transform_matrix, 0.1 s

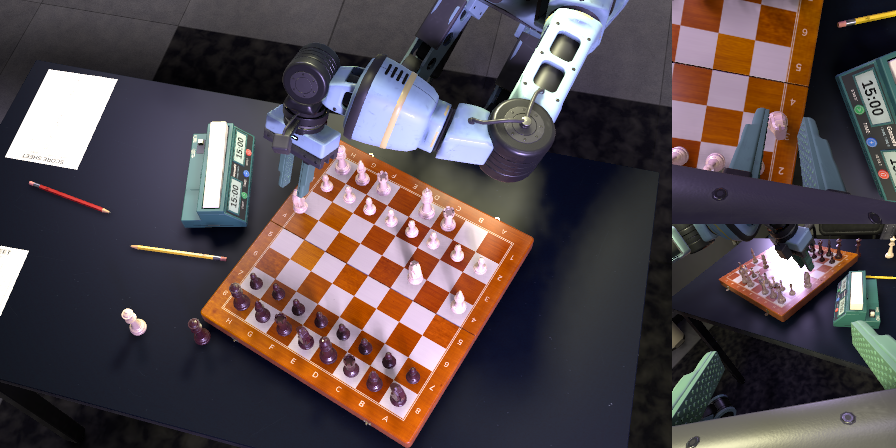R 339 -262 264, 49 78 -39, 85 -52 1, 110. L 625 66 102, 41 4 -91, 8 -100 -1, 26. Base. Camera 1041 638 1232, -31 -37 -88, -65 76 -8
right matrix: 0.193 0.852 0.487 0.339 0.334 -0.524 0.784 -0.262 0.923 0.012 -0.385 0.264; gripper: 0.110
left matrix: 0.908 0.081 0.411 0.625 0.071 -0.997 0.040 0.066 0.413 -0.007 -0.911 0.102; gripper: 0.026
base: 0.000 0.000 0.000

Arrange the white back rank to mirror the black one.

left matrix: 0.908 0.081 0.411 0.624 0.071 -0.997 0.040 0.067 0.413 -0.007 -0.911 0.090
